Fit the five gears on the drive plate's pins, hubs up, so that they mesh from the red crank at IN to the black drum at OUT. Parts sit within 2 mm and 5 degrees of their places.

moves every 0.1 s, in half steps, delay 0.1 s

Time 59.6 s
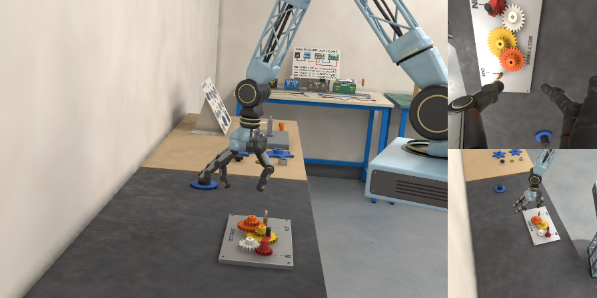C514 R522620652497600501400497507074t500450675i530625657m500548678r470624657e571448626

R467498605
R467500605
R469502603
R469504603502500499500
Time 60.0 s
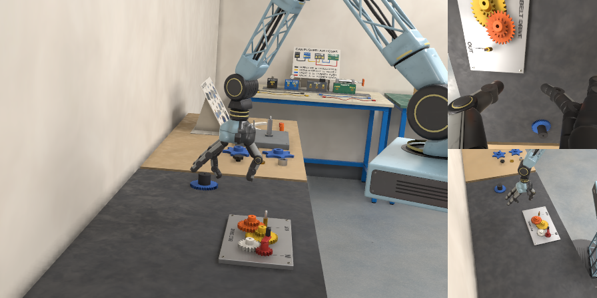C514 R514620675498600501400498507075t500450676i530625657m500548678r470624657e570454638

R469506604
R467508605
R467508603500502500500
R469510603
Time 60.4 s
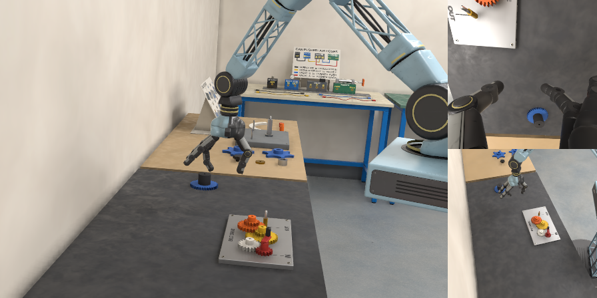C514 R507621698499600500400499507075t500450676i530625657m500548678r470624657e568463650

R469512603
R469514603502500499500
R469516603
R469520603
